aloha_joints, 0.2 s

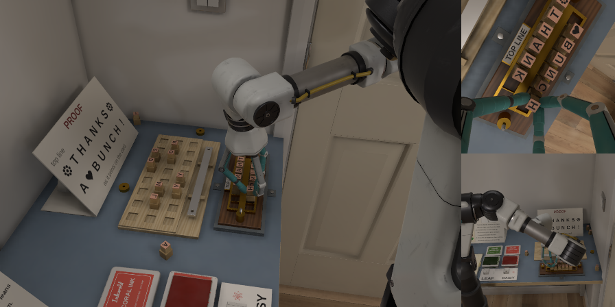R joints -57 50 22 139 45 -93 -147, 135 -467 64, -18 -9 -98, -98 14 17, 9, tips 0 -19 199, 6 4 199, -5 4 199. Torso joints 489. Base. Camera 233 159 691, -5 -77 -64, -100 3 5
[-1.000, 0.871, 0.385, 2.430, 0.778, -1.632, -2.572, 0.05, 0.000, -0.019, 0.199, 0.006, 0.004, 0.199, -0.005, 0.004, 0.199, 0.489, 0.000, 0.000, 0.000]

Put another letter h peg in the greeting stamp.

[-0.999, 0.871, 0.377, 2.424, 0.771, -1.624, -2.572, 0.00, 0.000, -0.006, 0.195, -0.001, -0.005, 0.195, 0.000, -0.004, 0.196, 0.489, 0.000, 0.000, 0.000]
